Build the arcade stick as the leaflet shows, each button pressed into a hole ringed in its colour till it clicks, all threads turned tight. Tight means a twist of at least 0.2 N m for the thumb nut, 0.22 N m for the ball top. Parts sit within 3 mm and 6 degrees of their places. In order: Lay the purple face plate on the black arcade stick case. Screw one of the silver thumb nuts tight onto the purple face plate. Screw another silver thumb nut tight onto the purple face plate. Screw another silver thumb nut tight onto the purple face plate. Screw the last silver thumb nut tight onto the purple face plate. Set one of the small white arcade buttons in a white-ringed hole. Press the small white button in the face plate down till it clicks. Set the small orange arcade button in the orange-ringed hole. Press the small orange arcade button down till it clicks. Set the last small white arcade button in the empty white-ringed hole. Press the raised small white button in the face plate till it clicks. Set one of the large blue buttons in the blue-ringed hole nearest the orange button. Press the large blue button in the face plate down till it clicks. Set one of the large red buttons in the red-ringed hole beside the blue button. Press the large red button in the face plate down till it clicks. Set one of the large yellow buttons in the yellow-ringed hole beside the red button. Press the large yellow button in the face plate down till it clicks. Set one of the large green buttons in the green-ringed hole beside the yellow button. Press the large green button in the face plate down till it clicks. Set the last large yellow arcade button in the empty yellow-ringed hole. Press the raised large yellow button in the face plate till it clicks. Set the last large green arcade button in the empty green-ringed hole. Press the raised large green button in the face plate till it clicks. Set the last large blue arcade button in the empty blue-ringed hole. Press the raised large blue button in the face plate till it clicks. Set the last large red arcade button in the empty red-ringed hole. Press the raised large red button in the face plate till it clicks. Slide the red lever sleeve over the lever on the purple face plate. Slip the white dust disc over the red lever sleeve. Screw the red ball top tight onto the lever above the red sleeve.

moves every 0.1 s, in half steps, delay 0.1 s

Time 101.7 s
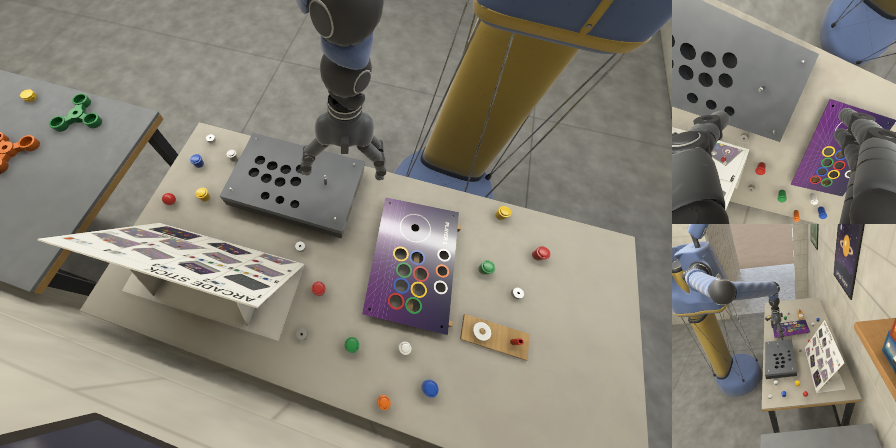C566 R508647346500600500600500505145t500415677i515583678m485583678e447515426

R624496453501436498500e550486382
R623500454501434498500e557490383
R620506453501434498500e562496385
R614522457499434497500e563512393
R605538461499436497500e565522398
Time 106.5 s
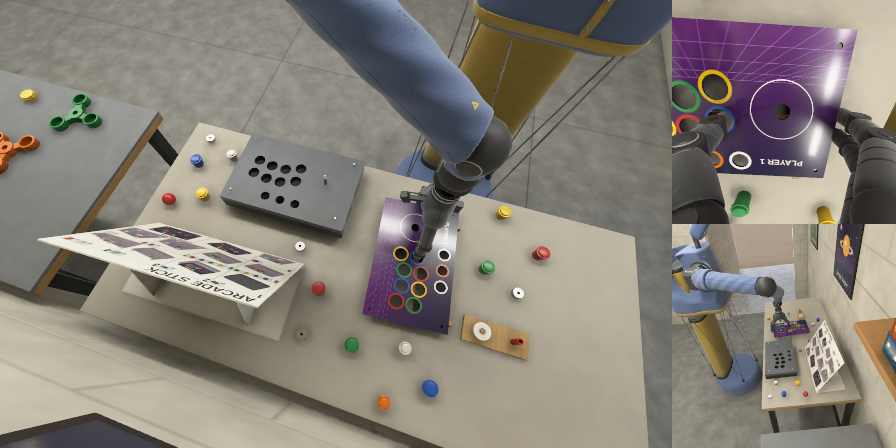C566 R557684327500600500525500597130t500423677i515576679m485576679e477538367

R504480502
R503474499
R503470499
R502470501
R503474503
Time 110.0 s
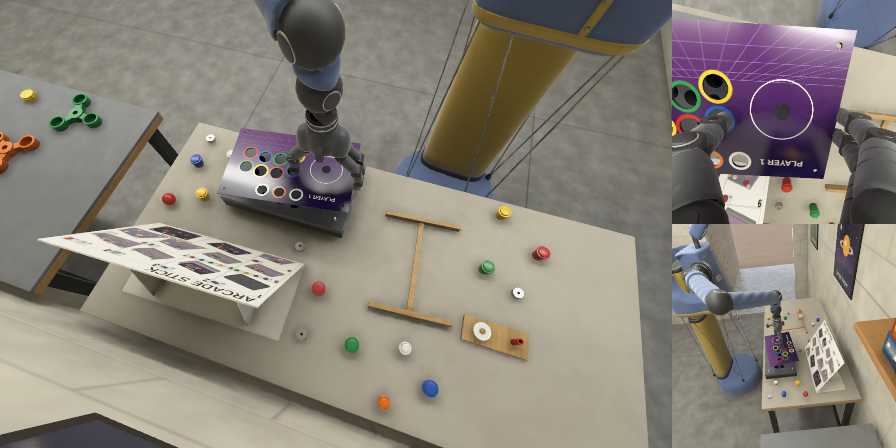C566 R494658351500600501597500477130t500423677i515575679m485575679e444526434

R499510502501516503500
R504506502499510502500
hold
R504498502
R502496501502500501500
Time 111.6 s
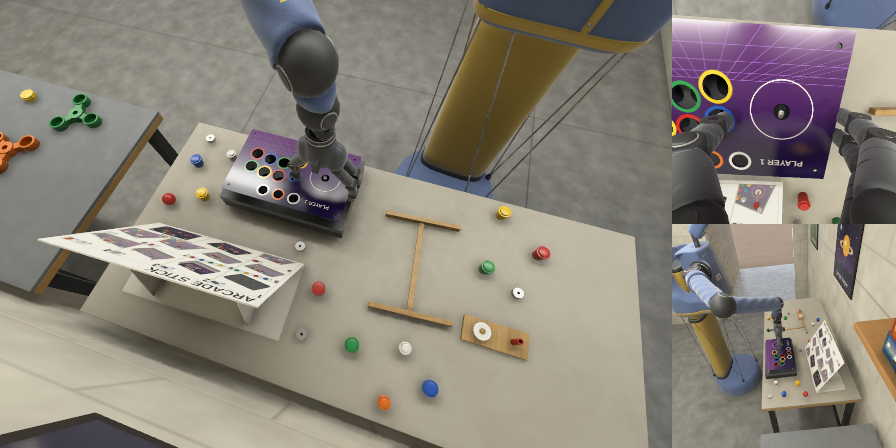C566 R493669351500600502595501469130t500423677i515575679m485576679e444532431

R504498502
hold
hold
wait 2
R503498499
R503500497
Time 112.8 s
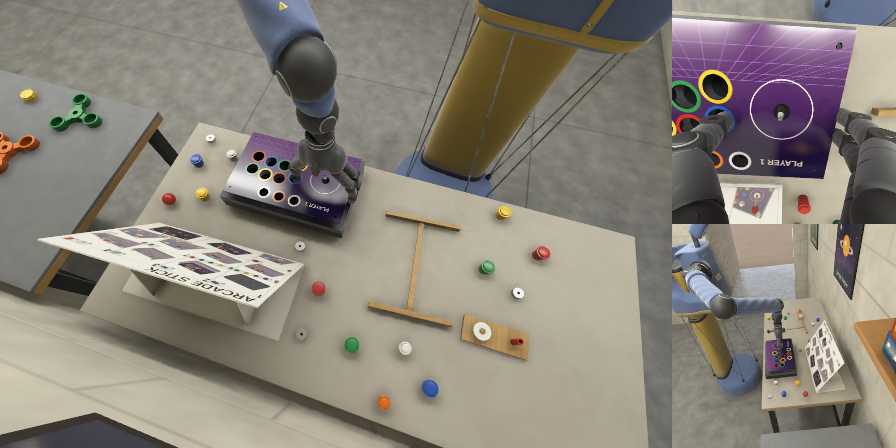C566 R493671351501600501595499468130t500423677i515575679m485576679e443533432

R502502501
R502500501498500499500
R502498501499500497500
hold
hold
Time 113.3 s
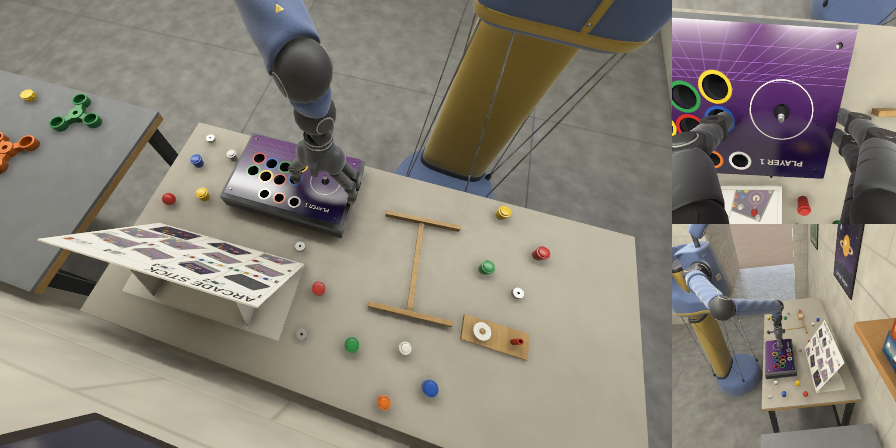C566 R493672351503600501595497469130t500423677i515575679m485575679e443534432

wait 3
Rt500516502i500488502m500488502
Rt500501500i500500501m500500501
Rt500499500i500501500m500501500
Rt500498500i500502500m500502500
Rt500497500i500503500m500503500
Rt500495500i500505500m500505500
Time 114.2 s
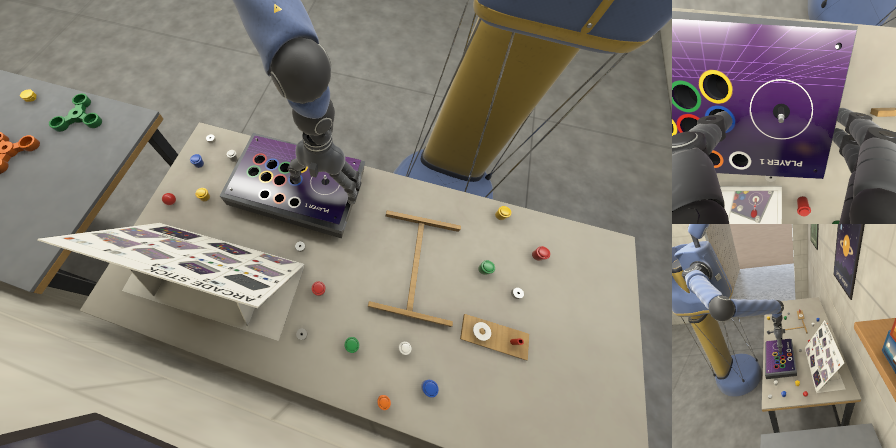C566 R493672351503600501595497469135t500420677i515578679m485578679e443534432

R504498502t500496500i500503500m500503500
Rm500502500
Ri500501499
Rt500501500
R502494501
R502488501
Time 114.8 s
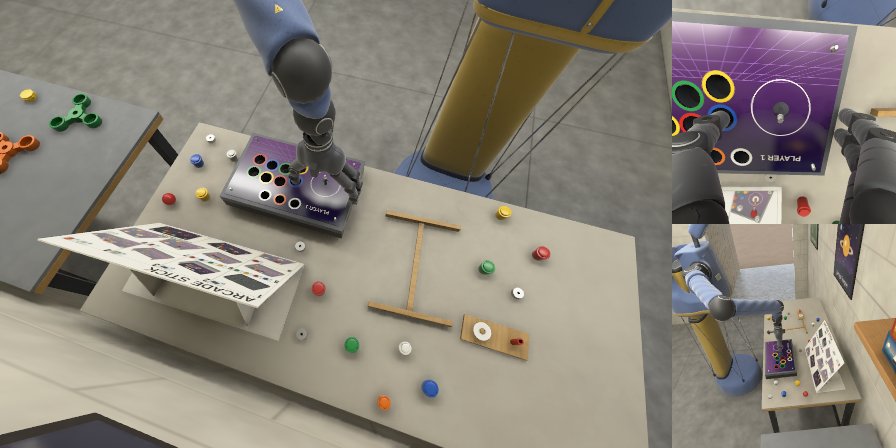C566 R493672351503600501595497469144t500416677i515582678m485583679e443534432

R504480502
R504470502m500500499
R503464499
R503462499e500484509
R502468501e501484507
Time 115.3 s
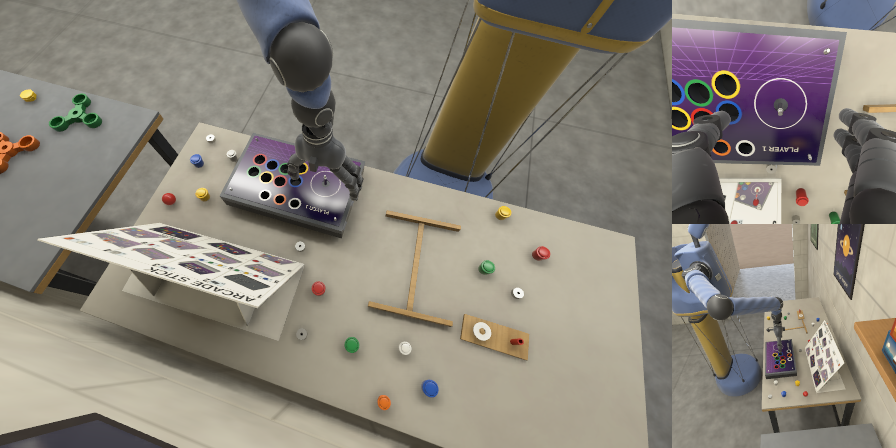C566 R493665351503600500595497468143t500416677i515583678m485582678e443531434

R502476501e499490506
R502484501
hold
hold
hold
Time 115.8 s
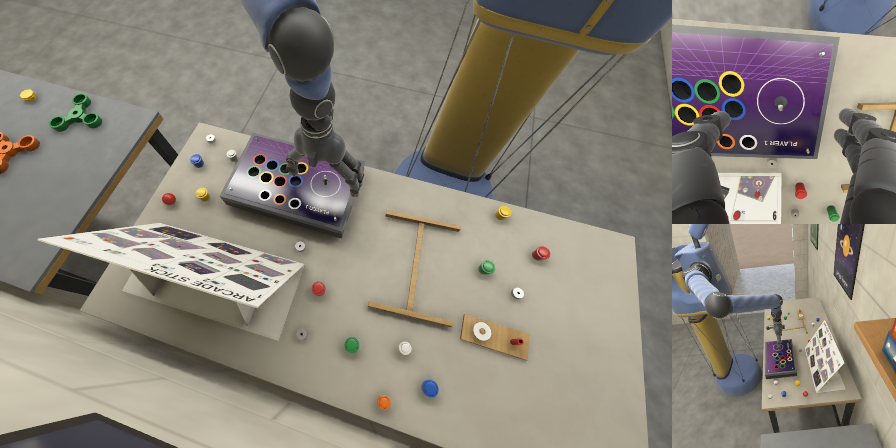C566 R493662351503600501595497469144t500416677i515583678m485582678e443529435

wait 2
R510492498500494500500t500508500i500491500m500491500
R518488493500486500500t500512500i500487500m500487500
R534488482499480502500t500510500i500488500m500487500
R552488473499476502500t500506500i500487500m500487500
R574490461500472500500t500504499i500487500m500487500e520492426
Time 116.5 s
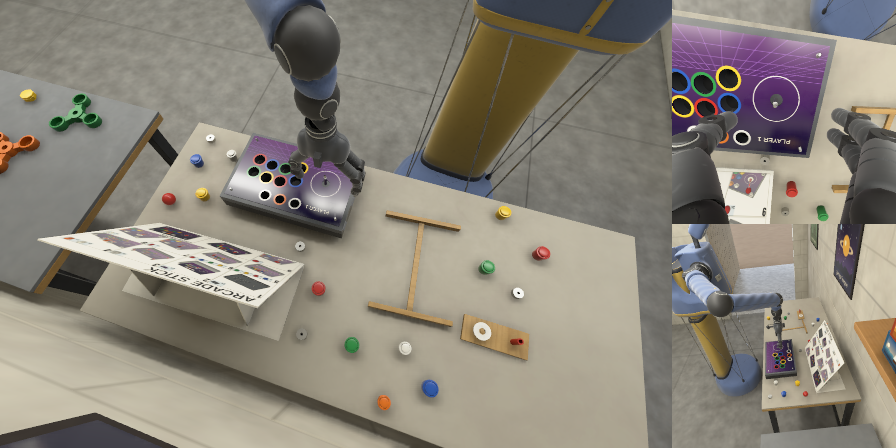C566 R498660348502600501598498479118t500428677i515569678m485569678e445528428

R589492452500468500500t500505499i500487500m500487500e527488409
R598494447500464500500t500507500i500487500m500487500e538490394
R601496446500462500500t500509500i500487500m500487500e542496396
R604496444500458500500t500510500i500488500m500488500e547496394
R601498445500456500500t500510500i500488500m500488500e554498395
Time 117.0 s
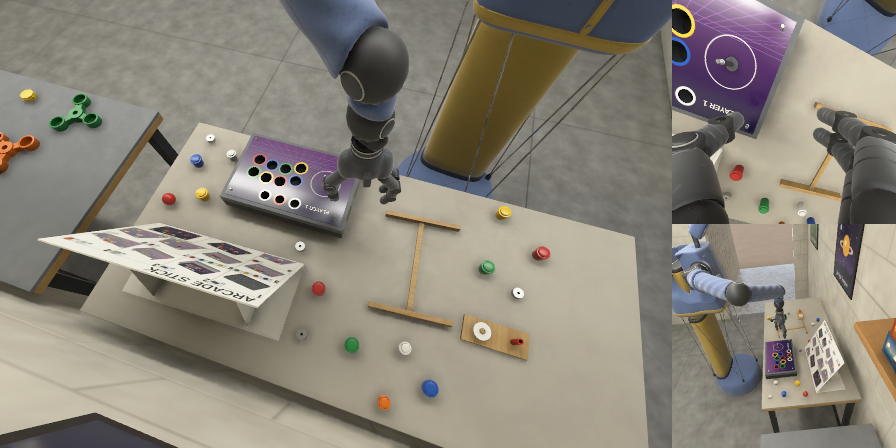C566 R521660335502600502599498510088t500438676i515549678m485548678e455525400

R603496445498452499500t500510500i500488500m500488500e558496399
R602498447498452499500t500510500i500488500m500488500e559498406
R603498445498450499500t500512500i500488500m500488500e569500404
R604496444498450499500t500512500i500490500m500490500e572498407
R604496444498448499500t500512500i500495500m500495500e574496413
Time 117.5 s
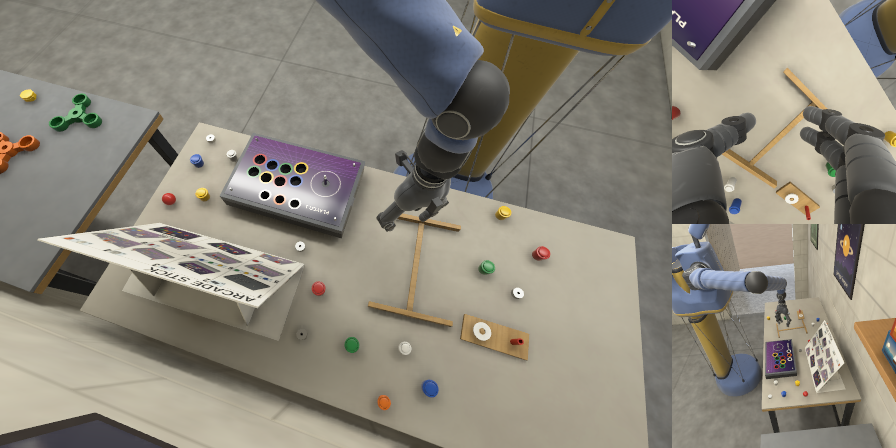C566 R545660322501600502588498548057t500453676i515532678m485532678e469523378

R601496445498448499500t500512500i500496500m500497500e579498417
R603498445498448499500t500512500i500498500e582500420
R601498446498450499500t500502500i500497500m500497500e586498425
R601496445498450499500t500509497i500491498m500490498
R604498444498450499500t500503500i500499500m500499500
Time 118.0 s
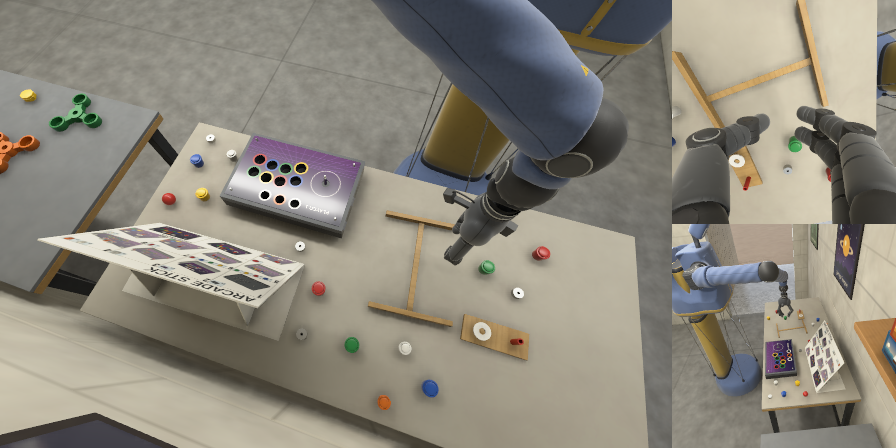C566 R574660305500600501552499585033t500469676i515525678m485525678e496521351

R603498445498454499500t500511497i500494498m500494498
R603500445498454499500t500499501i500505501m500505501e597500440
R598508447498458499500e599500446
R592516451498460499500t500496502e594508452
R580528459498462499500e579522461
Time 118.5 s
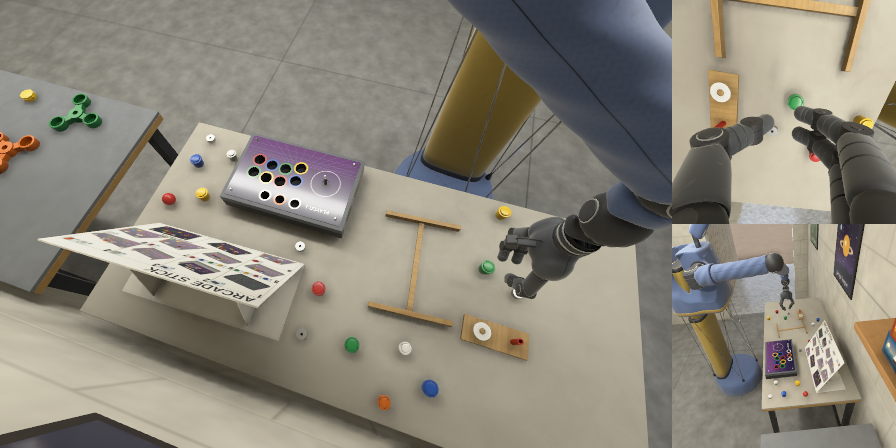C566 R601661290500600501513499599028t500474676i515525678m485524678e522521336

R560534468498466499500
R539542480498470499500
R522542490496474498500
R511532496496480498500
R504522500498484499500
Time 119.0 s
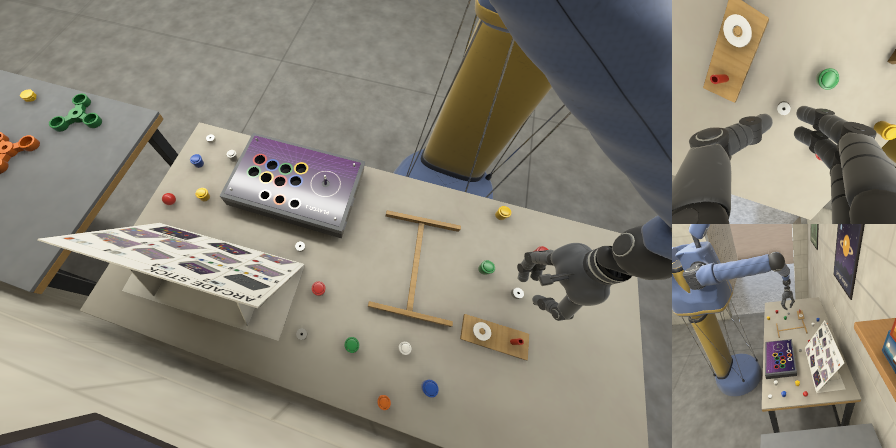C566 R612671284500600500485500599030t500473676i515526678m485525678e533527330

R501514503
R501508503
hold
hold
hold
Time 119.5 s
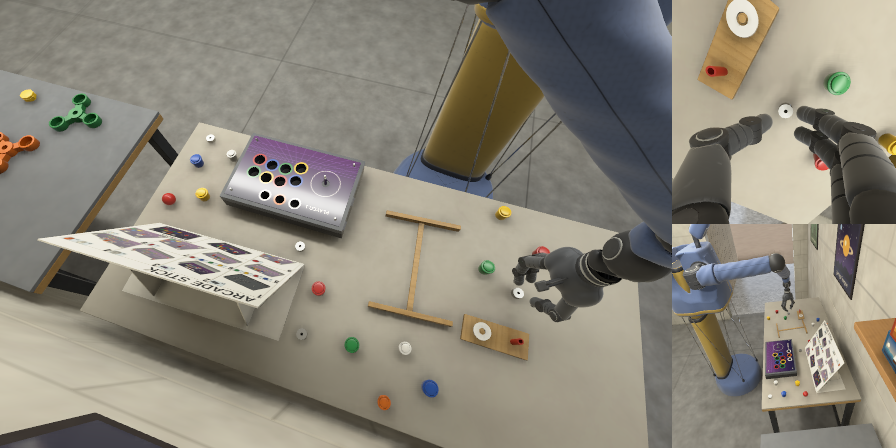C566 R612674284500600500479500598030t500473676i515526678m485525678e534529330

R504504502
R502512501
R502526501
R503534499
R503536499
R502530501
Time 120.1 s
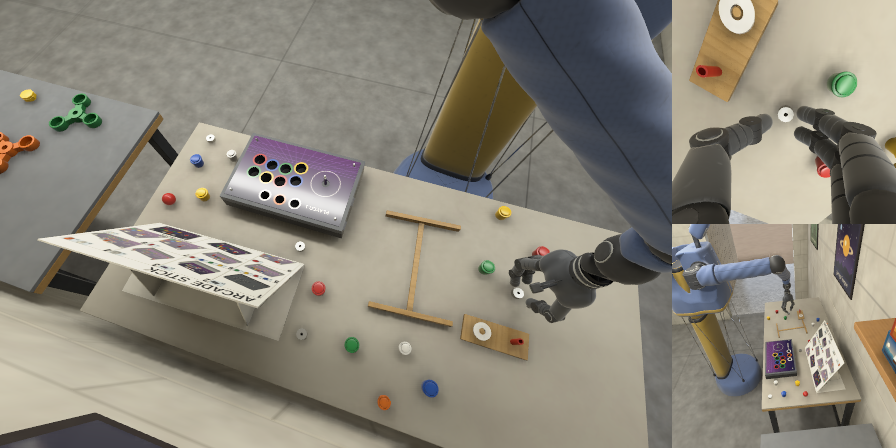C566 R612680283500600500480500598030t500473676i515526678m485525678e535534329

R501522503
R502514501
R502508501
R504504502
hold
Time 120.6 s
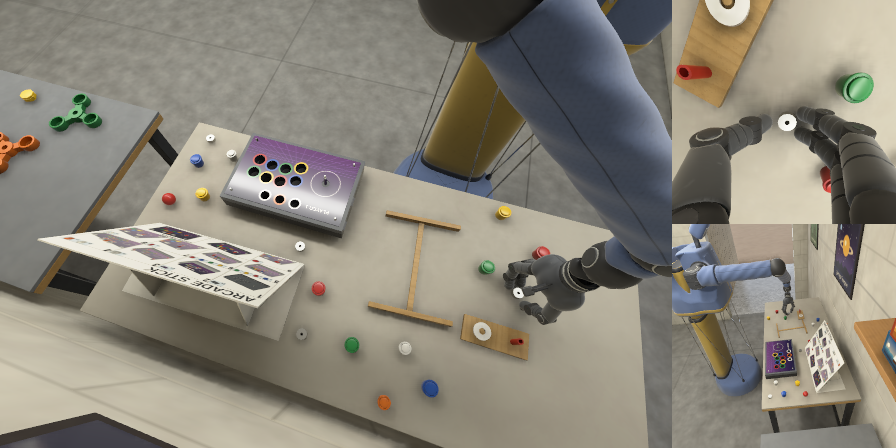C566 R612685283500600500480500598030t500473676i515526678m485525678e535537329

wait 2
R504500502
R505500504
hold
R504502502e508498497
Re508498497
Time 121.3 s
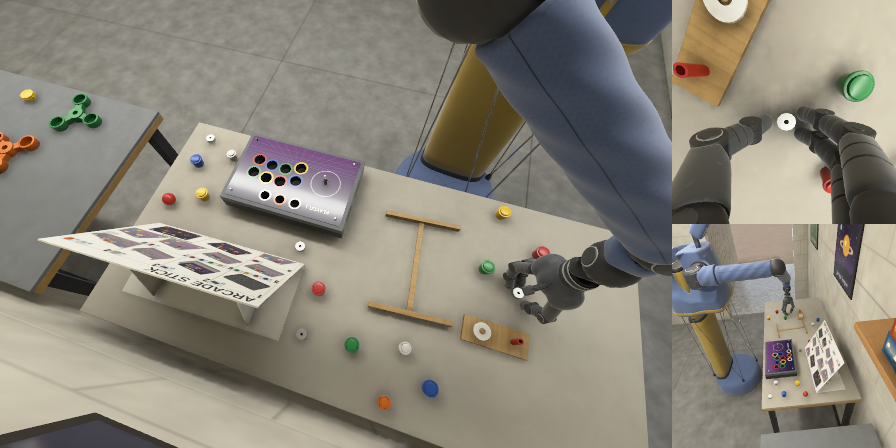C566 R613685284500600500480500598029t500473676i515526678m485525678e536537329

hold
Rt500499501
hold
Rt500503500i500496500m500496500
Rt500510500i500489500m500489500
Rt500503499i500498499m500498499
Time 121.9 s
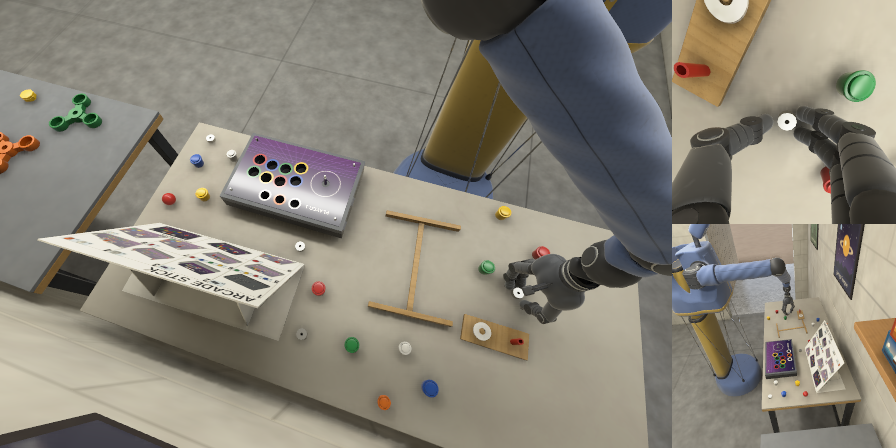C566 R613685283500600499480501598022t500477676i515522678m485521678e536536329

Rt500507498i500496499m500496499
R501500503t500509497i500494498m500494498
R501490503502494501500
R501476503500486500500
R498452505500480500500i500494498m500496499
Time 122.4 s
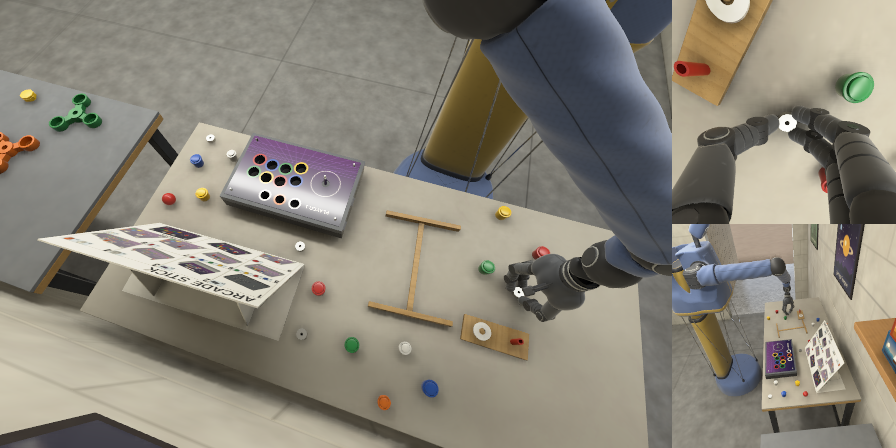C566 R612684284500600500475500597013t500483675i515519677m485517677e536534329

R491432511500478500500
R476422524500472500500i500493498
R459426538500468500500
R438442556502464501500
R421458570502462501500e428442542
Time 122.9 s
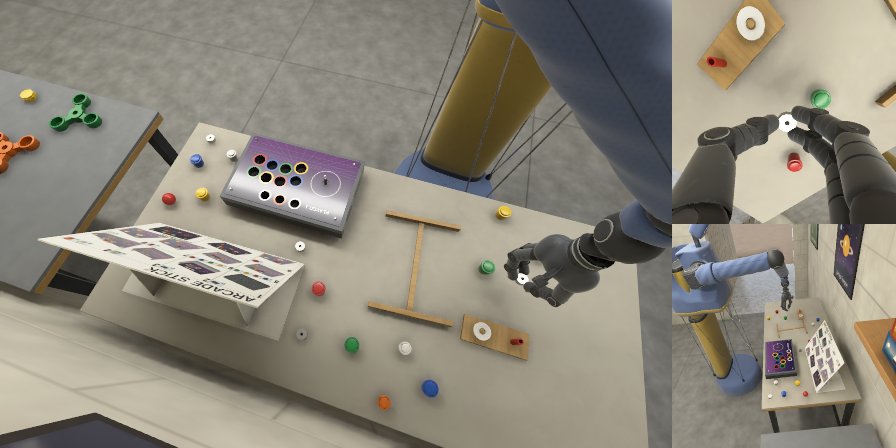C566 R604667292500600499451501587012t500483675i515519677m485516677e526517335

R410476578502458501500e422452548
R407488581502456501500e420458552
R409494582503454499500e422470553
R406496583502452501500e423474555
R408498584502452501500e424476558
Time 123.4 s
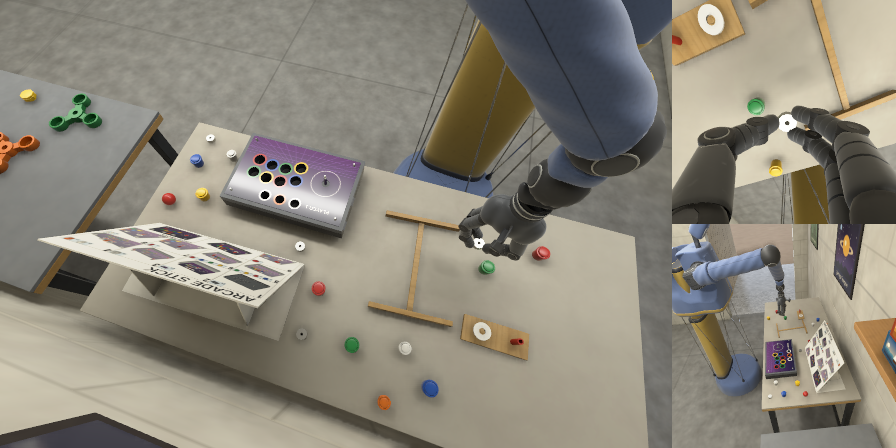C566 R579663312500600499420501560012t500483675i515519678m485516677e505506349

R407500585502452501500e423474564
R408498584502450501500e424478567
R408498584502450501500e424480571
R406496583502450501500e424482578
R408498584502452501500e426486583
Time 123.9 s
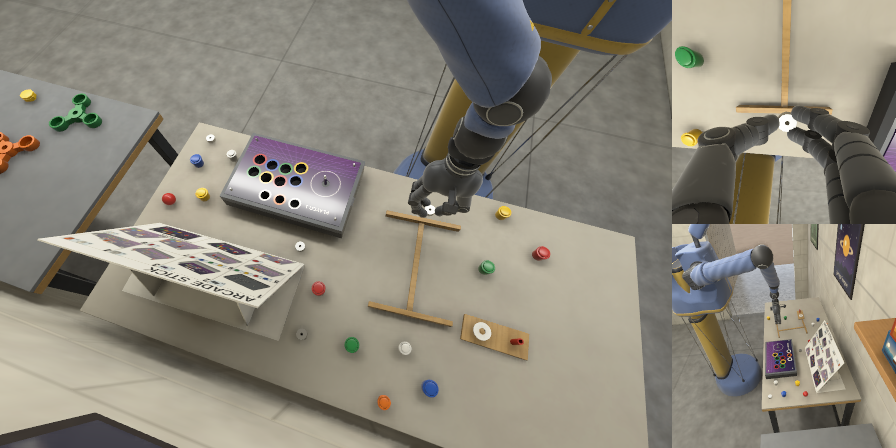C566 R554664334500600499402500519012t500483675i515519678m485515677e485500367

R408496584502454501500e428486588
R410498583502456501500e428490593
R413498577502458501500e421504603
R419498573502462501500e413526617
R423498569502466501500e414538624
